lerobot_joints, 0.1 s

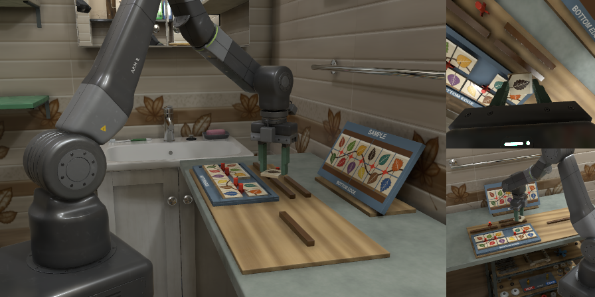R joints -3 39 84 -1 57 -14, 575 -43 927, 1 -1 -100, 29 -96 1, 50. Torso joints 440. Base. Camera -188 -773 1215, 62 76 -22, 77 -63 -1
{"j1.pos": -2.7, "j2.pos": 38.9, "j3.pos": 83.6, "j4.pos": -0.5, "j5.pos": 56.8, "j6.pos": -14.1, "grip.pos": 45, "t1.pos": 440.0, "forward.pos": 0.0, "left.pos": 0.0, "turn_left.pos": 0.0}

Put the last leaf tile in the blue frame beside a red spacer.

{"j1.pos": -7.0, "j2.pos": 38.2, "j3.pos": 84.7, "j4.pos": -0.3, "j5.pos": 56.3, "j6.pos": -27.9, "grip.pos": 44, "t1.pos": 440.0, "forward.pos": -0.1, "left.pos": -0.1, "turn_left.pos": 0.0}
